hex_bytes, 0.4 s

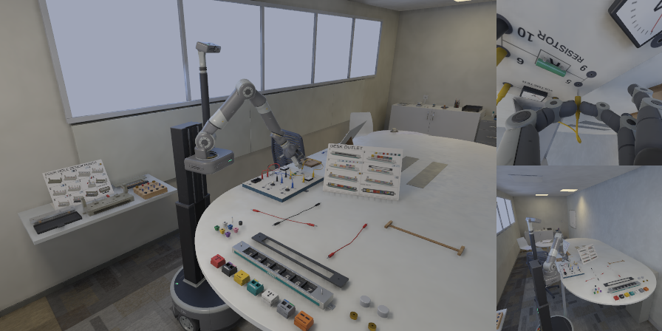R 346 723 1910, 59 80 -9, 18 -2 98, 3, tips 0 -16 159, 30 94 176, 0 11 161, -30 94 177. Base. Camera 798, -1 35 94, 100 2 0

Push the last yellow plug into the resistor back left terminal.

800800800800800800FFF8007E081380080D7F38008478348008137F3800800800
